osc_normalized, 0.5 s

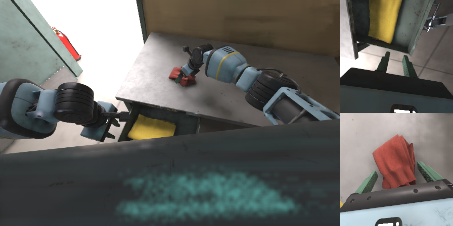R 685 -149 828, 33 27 -90, 65 -76 2, 110. L 335 176 932, 10 -3 -100, -93 34 -10, 35. Base. Camera 131 -7 1379, 49 -6 -87, -11 -99 0

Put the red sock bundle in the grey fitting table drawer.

[0.001, -0.001, -0.042, 0.000, 0.000, 0.000, -0.99, 0.000, 0.000, 0.000, 0.000, 0.000, 0.000, 0.36, 0.000, 0.000, 0.000]
